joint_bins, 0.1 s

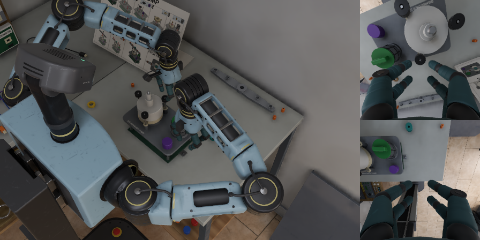R joints 95 51 -76 130 -76 102 -10, 342 -146 260, 0 0 -100, -1 -100 0, 29, tips 18 -22 131, 19 23 131, -19 23 131, -19 -23 131. L joints 116 22 -118 94 -66 72 134, 476 67 189, 0 0 -100, 32 95 0, 31, tips 18 24 131, 19 -23 131, -19 -23 131, -19 24 131. Torso joints 749. Base. Camera -145 -567 1230, 43 41 -81, 68 -73 0

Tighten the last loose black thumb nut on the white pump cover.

128 128 128 128 128 128 128 67 128 128 128 128 128 128 128 128 128 128 128 128 127 128 127 128 127 126 130 71 128 128 128 128 128 128 128 128 128 128 128 128 128 128 128 128
